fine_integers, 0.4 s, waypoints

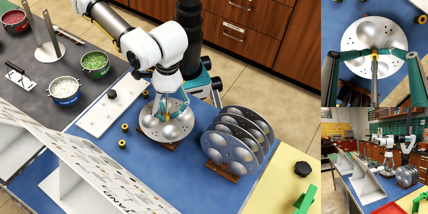R 642 -301 59, 0 0 -100, -63 78 0, 18, tips 0 -15 199, 13 7 199, -14 8 199. Base. Camera 1222 -485 879, -59 17 -79, 28 96 0
64212,-30148,5949,-10476,29589,35,1832,0,-1535,19886,1340,727,19920,-1382,823,19891,0,0,0

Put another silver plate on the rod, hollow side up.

64252,-30132,5993,-10485,29583,36,3415,0,-2360,19888,2061,1200,19920,-1967,1152,19890,8,-5,-1
